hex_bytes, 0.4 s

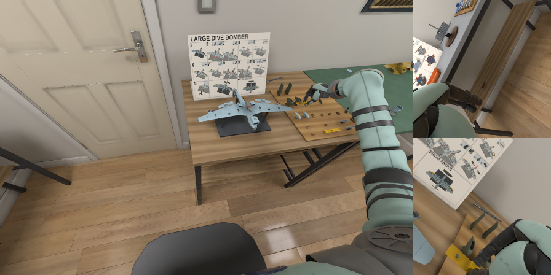R 444 396 497, -6 99 11, 1 -11 99, 0, tips 12 31 105, 14 49 106, 6 37 53. L -561 435 -103, 5 98 -21, 100 -4 3, 81, tips 13 10 103, 18 -89 104, 3 -90 105. Base. Camera 1339, 2 80 60, 100 -3 0

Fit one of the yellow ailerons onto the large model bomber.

BD38B47B57E484393FFFF8008008008008008008008008008007FC803800800800000800800800800800800800800800800800800
